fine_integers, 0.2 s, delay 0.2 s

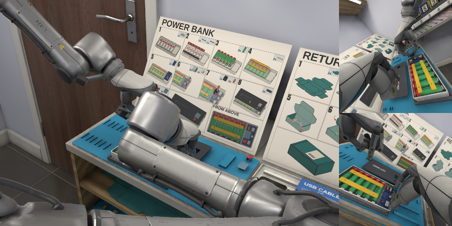R 586 -83 59, 3 14 -99, 100 0 3, 6, tips 17 34 123, 19 66 124, 7 48 70, -11 45 62. L 641 49 82, 7 -25 -97, -30 92 -26, 0, tips 22 -47 87, 19 -51 134, 6 -47 80, -11 -43 72. Base. Camera 65 -489 604, 66 53 -53, 63 -78 0
58553,-8260,5877,-21592,-21686,-1800,646,1699,3445,12254,1873,6575,12416,668,4846,6959,-1078,4543,6180,64111,4882,8227,-4807,30431,-4000,0,2244,-4733,8672,1897,-5133,13444,627,-4677,8011,-1060,-4336,7155,0,0,0

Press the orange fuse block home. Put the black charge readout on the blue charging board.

58059,-6727,3865,-21475,-21795,-1900,0,1798,4012,12086,1905,6079,12196,668,4767,7006,-1073,4464,6222,64070,4795,8195,-4787,30442,-3956,0,2240,-4742,8701,1811,-5176,13425,625,-4676,8004,-1062,-4336,7148,5,-5,-3
